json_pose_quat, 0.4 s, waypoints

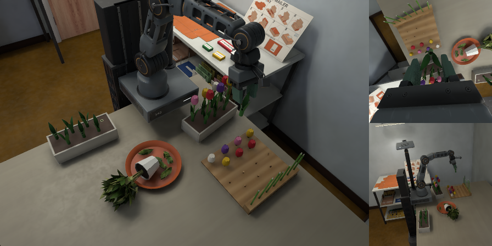R 533 65 472, 26 -2 -97, -12 -99 -1, 45. Base. Camera 895 -476 1058, -49 41 -77, 59 81 5
{"arm": {"position": [0.533, 0.065, 0.472], "rotation": [0.004, 0.990, -0.062, 0.130], "gripper": 0.045}, "base": [0.000, 0.000, 0.000]}

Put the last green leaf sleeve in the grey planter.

{"arm": {"position": [0.434, -0.023, 0.545], "rotation": [0.010, 0.988, -0.090, 0.126], "gripper": 0.043}}
